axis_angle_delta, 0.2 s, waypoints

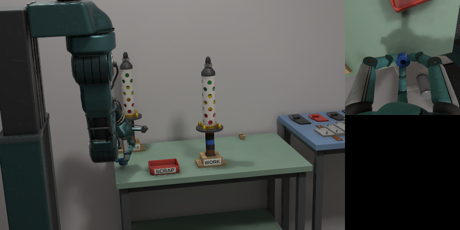R 147 475 41, 0 0 -100, -72 -69 0, 28, tips 0 -22 152, 21 12 152, -19 11 152. Base. Camera 130 -1428 721, 11 96 -26, 99 -12 -4

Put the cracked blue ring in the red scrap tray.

position: 2.9 -0.8 1.8; rotation: 0.01 0.00 -1.00 2.6; gripper: 1.3; thumb: 0.0 0.8 -0.3; index: -1.1 -0.6 -0.5; middle: 1.1 -0.6 -0.5
base: 0.0 0.0 0.0
